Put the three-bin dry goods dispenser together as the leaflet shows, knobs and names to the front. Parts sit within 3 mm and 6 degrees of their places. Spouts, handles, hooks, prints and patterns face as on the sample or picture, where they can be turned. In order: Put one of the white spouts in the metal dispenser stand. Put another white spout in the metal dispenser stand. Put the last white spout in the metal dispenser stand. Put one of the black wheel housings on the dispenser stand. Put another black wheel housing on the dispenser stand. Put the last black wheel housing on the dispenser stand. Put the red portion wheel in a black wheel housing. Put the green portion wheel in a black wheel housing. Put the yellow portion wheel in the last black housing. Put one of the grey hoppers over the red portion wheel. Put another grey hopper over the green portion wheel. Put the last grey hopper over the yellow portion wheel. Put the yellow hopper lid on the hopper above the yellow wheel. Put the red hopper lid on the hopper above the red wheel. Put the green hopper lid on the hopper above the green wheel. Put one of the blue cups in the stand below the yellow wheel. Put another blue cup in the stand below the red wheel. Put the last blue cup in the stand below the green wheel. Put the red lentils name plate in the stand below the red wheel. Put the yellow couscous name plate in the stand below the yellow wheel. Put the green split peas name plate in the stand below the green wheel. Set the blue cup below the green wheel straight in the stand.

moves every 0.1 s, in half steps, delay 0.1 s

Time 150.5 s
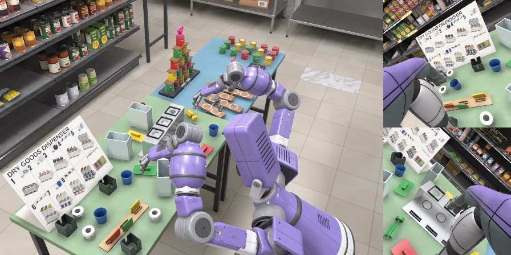C538 R526736584500600500402500519096t515488623i521606624m504606625r487607622e615724583 L479728479499600500598500481096t515512623i521394624m504394625r487393622e509722412

hold
Rm500498500
Ri498500500m500481499r500489501
Ri496500500m500456485r500458494
Ri495500500m502444462r502436467
Rm502458456r503448447
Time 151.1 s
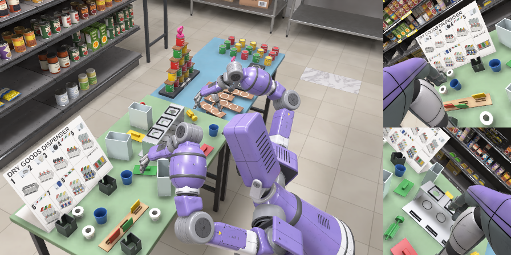C538 R526736584500600500402500519081t515488623i518606624m504562610r488564615e615724583 L479728479499600500598500481096t515512623i521394624m504394625r487393622e509722412

Ri498500500m502481468r502476456
Rr501496478
Rm500498493r500499493
Rm500500495r500500495
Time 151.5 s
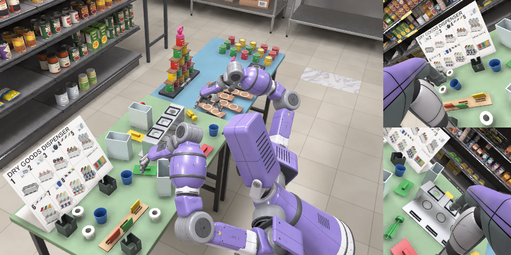C538 R526736584500600500402500519072t515488623i516605624m506543578r490540570e615724583 L479728479499600500598500481096t515512623i521394624m504394625r487393622e509722412

L493502497
L484506493
L467512485
L449518478
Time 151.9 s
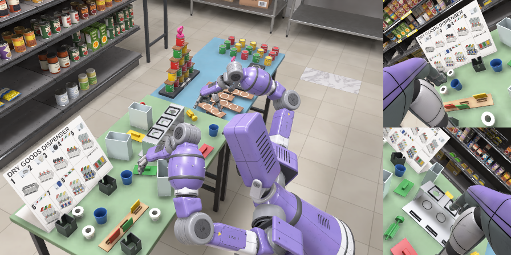C538 R526736584500600500402500519072t515488623i516605624m506544574r490540566e615724583 L475730478499600500598500481096t515512623i521394624m504394625r487393622e508724411

L427526470
L414530464
L414530452
L426526445
